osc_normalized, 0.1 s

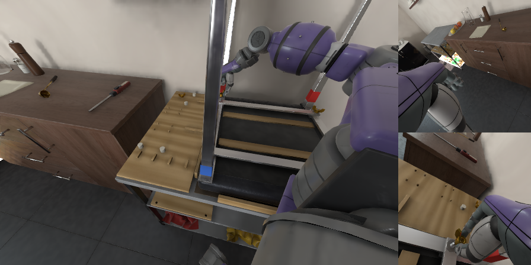R 446 -529 123, 1 0 -100, 97 23 0, 5, tips 15 32 124, 16 59 125, 6 45 63, -10 43 56. L 435 408 466, 0 0 -100, -100 0 0, 96, tips 15 12 123, 21 -106 124, 4 -106 125, -13 -107 122. Base. Head -50 45. Camera 179 -62 409, 45 -54 -71, -77 -64 0

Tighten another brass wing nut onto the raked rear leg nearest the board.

[-0.002, 0.001, -0.010, 0.000, 0.000, 0.000, 1.00, 0.000, 0.000, 0.000, 0.000, 0.000, 0.000, 0.000, 0.000, 0.000, 0.000, 0.000, 0.000, 0.000, 0.000, 0.000, 0.000, 0.000, 0.000, -1.00, 0.000, 0.000, 0.000, 0.000, 0.000, 0.000, 0.000, 0.000, 0.000, 0.000, 0.000, 0.000, 0.000, 0.000, 0.000, 0.000, 0.000]
